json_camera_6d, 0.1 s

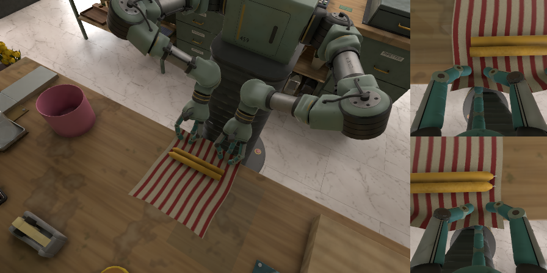R -62 4 819, -30 83 46, -57 -55 61, 27, tips 0 -19 147, 21 12 147, -18 10 147. L 75 70 786, -31 83 46, -94 -21 -25, 27, tips 0 19 146, 21 -12 146, -19 -11 147. Base. Camera 1619, 7 -55 -83
{"right": {"position": [-0.062, 0.004, 0.819], "rotation": [-0.762, 0.078, -0.643, -0.572, -0.546, 0.612], "gripper": 0.027, "thumb": [0.000, -0.019, 0.147], "index": [0.021, 0.012, 0.147], "middle": [-0.018, 0.010, 0.147]}, "left": {"position": [0.075, 0.070, 0.786], "rotation": [0.113, 0.517, -0.849, -0.945, -0.208, -0.253], "gripper": 0.027, "thumb": [0.000, 0.019, 0.146], "index": [0.021, -0.012, 0.146], "middle": [-0.019, -0.011, 0.147]}, "base": [0.000, 0.000, 0.000]}

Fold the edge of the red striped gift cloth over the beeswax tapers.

{"right": {"position": [-0.061, 0.003, 0.821], "rotation": [-0.762, 0.079, -0.643, -0.573, -0.545, 0.612], "gripper": 0.018, "thumb": [0.000, -0.014, 0.147], "index": [0.017, 0.009, 0.147], "middle": [-0.013, 0.007, 0.147]}, "left": {"position": [0.076, 0.069, 0.788], "rotation": [0.114, 0.517, -0.849, -0.945, -0.208, -0.253], "gripper": 0.018, "thumb": [0.000, 0.014, 0.146], "index": [0.017, -0.009, 0.146], "middle": [-0.014, -0.008, 0.147]}, "base": [0.000, 0.000, 0.000]}
